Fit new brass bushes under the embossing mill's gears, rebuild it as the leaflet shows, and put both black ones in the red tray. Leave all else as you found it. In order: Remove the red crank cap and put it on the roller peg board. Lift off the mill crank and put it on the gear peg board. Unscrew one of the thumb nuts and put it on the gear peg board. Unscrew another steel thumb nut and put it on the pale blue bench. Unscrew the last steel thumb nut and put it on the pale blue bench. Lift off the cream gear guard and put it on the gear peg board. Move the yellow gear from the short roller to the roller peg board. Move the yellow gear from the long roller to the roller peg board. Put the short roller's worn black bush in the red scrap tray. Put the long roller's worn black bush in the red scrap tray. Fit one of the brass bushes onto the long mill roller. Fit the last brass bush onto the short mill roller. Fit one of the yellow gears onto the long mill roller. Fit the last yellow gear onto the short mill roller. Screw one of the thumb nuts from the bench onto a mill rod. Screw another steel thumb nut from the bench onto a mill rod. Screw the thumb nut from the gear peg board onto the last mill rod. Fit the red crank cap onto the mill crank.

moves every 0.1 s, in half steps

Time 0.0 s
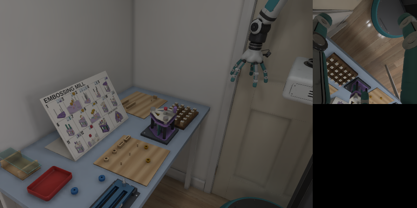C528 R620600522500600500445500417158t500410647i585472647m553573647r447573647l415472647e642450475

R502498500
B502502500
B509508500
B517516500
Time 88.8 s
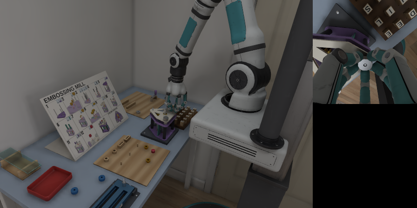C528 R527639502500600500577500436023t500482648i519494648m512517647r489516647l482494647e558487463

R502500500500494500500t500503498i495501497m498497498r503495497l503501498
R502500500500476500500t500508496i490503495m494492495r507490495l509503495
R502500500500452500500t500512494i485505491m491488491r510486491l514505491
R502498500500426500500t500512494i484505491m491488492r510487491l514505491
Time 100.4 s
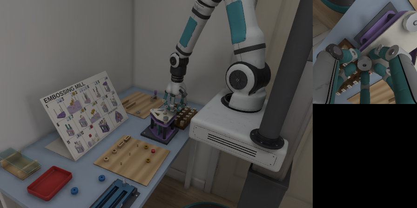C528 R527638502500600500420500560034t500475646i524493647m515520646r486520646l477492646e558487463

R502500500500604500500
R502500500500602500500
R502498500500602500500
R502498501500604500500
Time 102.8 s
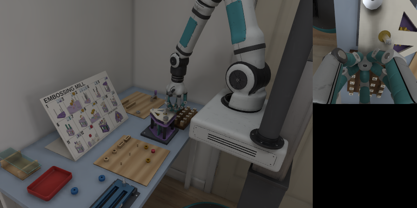C528 R528639502500600500468500595020t500482646i517495647m510515646r489515646l483494646e559487463

R500498500500398500500
R500498500500398500500m493487492r511488492
R500498500500396500500
R500498500500396502500
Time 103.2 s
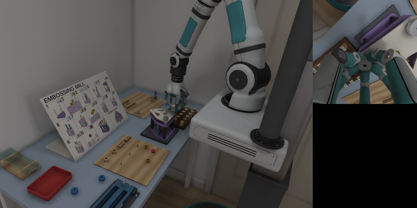C528 R528639502500600500410500544020t500482647i517495647m510515646r489515647l483494646e558487463

R500498500500398502500
R502498500500398500500
R502498500500396500500
R502498500500396500500
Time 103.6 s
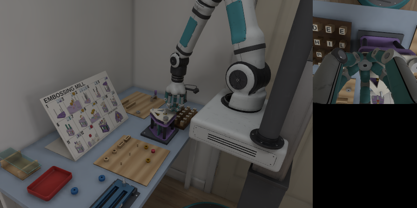C528 R527638502500600500405500468020t500482647i517494647m511515646r490515647l483495646e559487463

R502498500500398500500
R500498500500398500500
R502498500500396500500
R502498500500396500500
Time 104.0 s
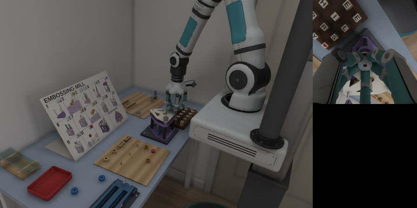C528 R527638502500600500455500411020t500482647i517494647m511515646r490515647l483495646e559487463

R502498500500398500500
R502500500500398500500
R502500500500402502500
R502498500500420502500
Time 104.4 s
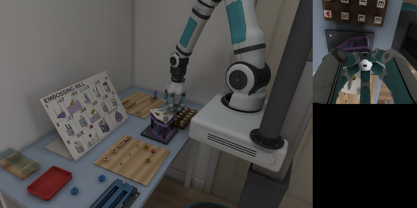C528 R527639502500600500527500404020t500482647i517494647m511515646r490515647l483495646e558487463

R502498500500444500500
R502498500500472500500
R502498500500492500500
Rt500511494m491488492r509488492l513504492
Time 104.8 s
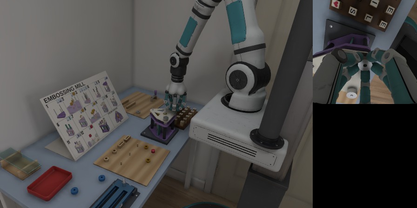C528 R527638502500600500545500411020t500482647i517494647m511515646r490515647l483495646e559487463

hold
hold
R502496500
R502494500
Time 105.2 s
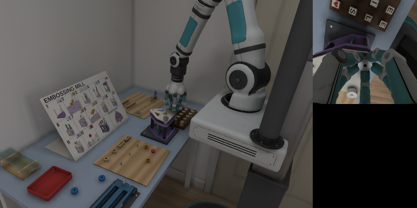C528 R527638502500600500544500410020t500482646i517494647m511515646r490515647l483494646e559487463

R502492500
R502492500
R502492500
R502490500
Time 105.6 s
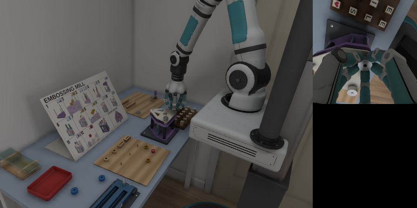C528 R527637502500600500544500410020t500482646i517494647m511515646r490515647l483494646e560486462

R502486500
R502488500
hold
R500496502
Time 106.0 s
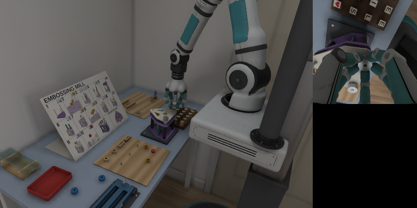C528 R527635502500600500544500410020t500482646i517494647m511515646r490515647l483494646e561485460

hold
R502498500
hold
hold
R502492500500504500500
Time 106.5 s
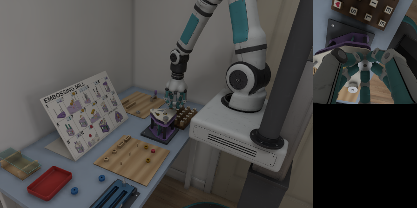C528 R527635502500600500544500410020t500482646i517494647m511515646r490515647l483494646e561485460

R500478500500510500500
R489464499500522500500
R470454497500538500500
R448462497500556500500
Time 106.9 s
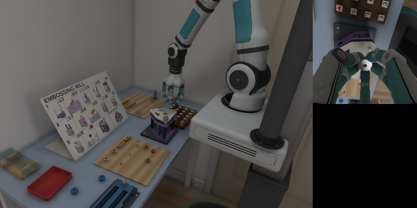C528 R523627501500600500523500403020t500482646i517494647m511515646r490515647l483494646e564484455

R427480496500572500500
R418496494500580500500
R418506494500584500500
R422512495500588502500m492487492l513504493
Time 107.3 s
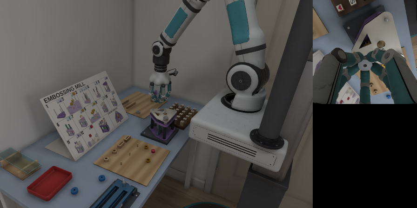C528 R505627500501600500463501407020t500482646i517494647m511515646r490515647l483494646e556486457

R424518494499590502500
R428524493499590502500
R433532494500590502500
R437540495500590502500
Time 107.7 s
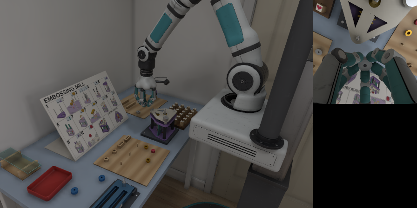C528 R491632499501600500417501444020t500482646i517494647m511515646r490515647l483494646e544492461

R441550496500592502500
R448560497500594502500
R456572497500596502500
R464582497500598502500
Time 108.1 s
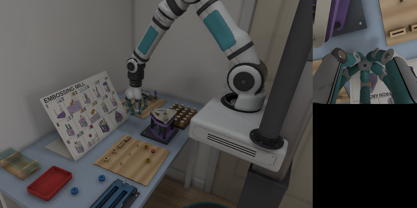C528 R477648498501600500402501521020t500482646i517494647m511515646r490515647l483494646e531502466

R474590496500592502500
R485592500500582502500
R494578500500562502500
R498558500500538502500
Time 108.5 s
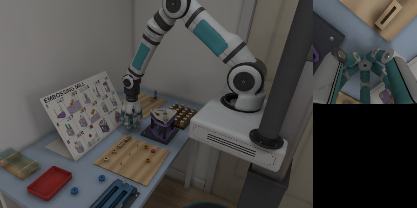C528 R474665498501600500425500566020t500482646i517494647m511515646r490515647l483494646e519515471

R502536500500518502500
R504520501i485504491m492488492r508488492l512503493
R502508501t500505498i493502497m496494497r504494497l506502498
R502504500t500499500i499500500m500500501r501500500l500501500
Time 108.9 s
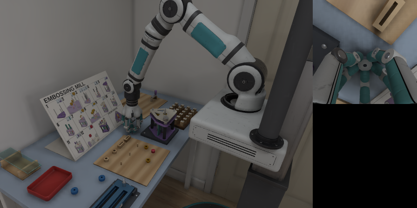C528 R474671498500600500430500572020t500482647i518494647m511515646r489515647l483494646e517519473

R502500500i501500500m501500500r500501500l499500500
Rm501500499
Rt500500499i501500499m501500499r500501499l499500499
Rt500499499m501501499r499501499
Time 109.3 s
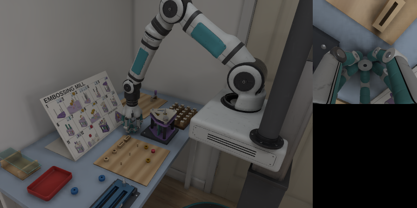C528 R474671498500600500430500572024t500480646i520494647m512517646r488517647l481494646e517519473

Rt500494500i505498500m503504500r497505500l495498500
Rt500492500i507498500m504506500r496506500l493498500
Rt500495500i505498500m503504500r497504500l495498501
Rt500498500
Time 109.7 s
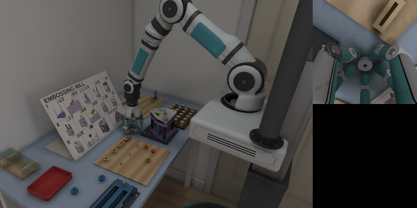C528 R474671498500600500430500572037t500473646i525492647m516521646r485522646l475492646e517519473

R502494501
R502482501
R502464500
R502434500
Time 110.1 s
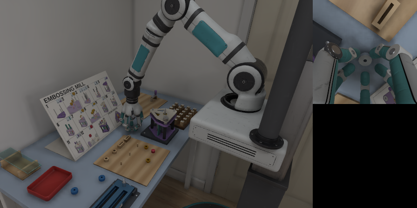C528 R474666498500600500430500572037t500473646i525492647m516522646r485522646l475491647e518517472

R502412500t500499500i501500500m500501500r499501500l499500500
R506410499500504500500
R512416497498516499500
R519424495498546499500
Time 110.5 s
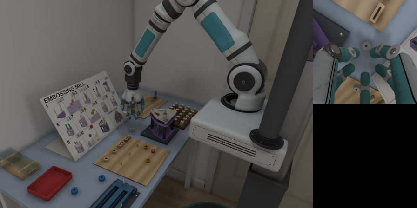C528 R475647497500600500438500578039t500472646i526492647m516522646r484523646l474491647e528504466

R527430491500574500500
R537440484500590500500
R545450483500598500500
R549462482500600500500
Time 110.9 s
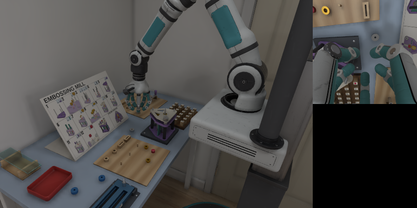C528 R482636494500600500492500600039t500472646i526492647m516522646r484523646l474491647e538495461

R553470481500598498500
R554478478498598499500
R554482478500600500500
R556488478500600500500
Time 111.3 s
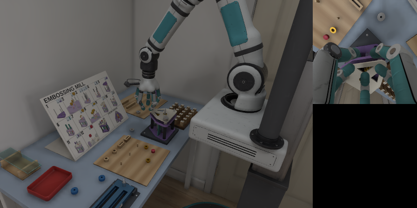C528 R494630489500600500570500572039t500472646i526492647m516522646r484523646l474491647e548488456

R558492475500600500500
R560496475500600500500
R564496474500596500500
R566498475500588500500
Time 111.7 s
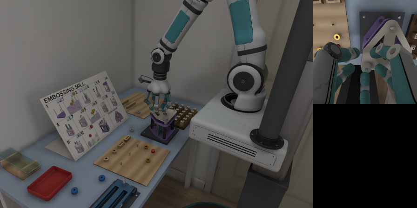C528 R506629484500600500599500514039t500472646i526492647m516522646r484523646l474491647e556484451

R560498477500576500500
R543500483500552500500
R528500489500530498500
hold
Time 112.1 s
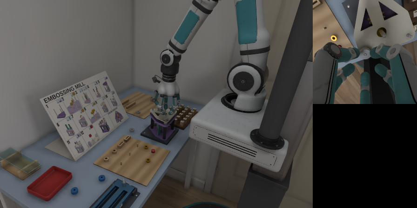C528 R515629480500600501596500473039t500472646i526492647m516522646r484523646l474491647e562482448

R504498499
hold
hold
R502510501
R502522501
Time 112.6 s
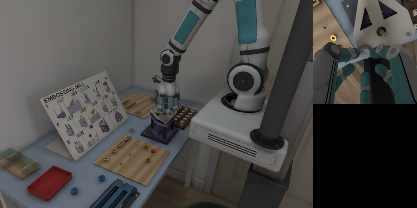C528 R516630480500600500596500472039t500472646i526492647m516522646r484523646l474491647e562483448

R502534501
R502540501t500501500i498500500m500499500r500499500l502501500
R500534502t500504500i495501500m498496500r502496500l505502500
R500520500t500504500
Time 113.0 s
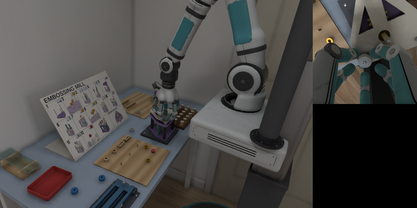C528 R516638480501600500596499472037t500474646i525492647m515521646r484522646l476492647e555485453

R502508500t500504500i495502500m498497500r503496500l505502500
Rt500504500i495502500m497497500r503496500l505502500
Rt500504500i495502500m497497500r503496500l505502500
Rt500504500i495502499m497496500r503496500l506501499
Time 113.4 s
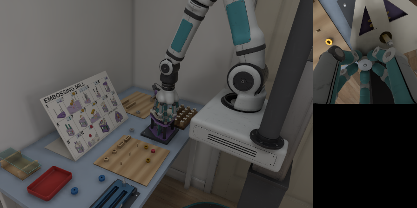C528 R516639480500600500596500472027t500478646i520494647m513518646r487517647l481494647e554486454

Rt500504500i499500499m498496500r503496500l502500499
Rt500505500m501500500r501500500l501500499
Rt500502499i494502498m498497498r503496498l506502498
Rt500506496i488504494m494492494r506492494l512504494
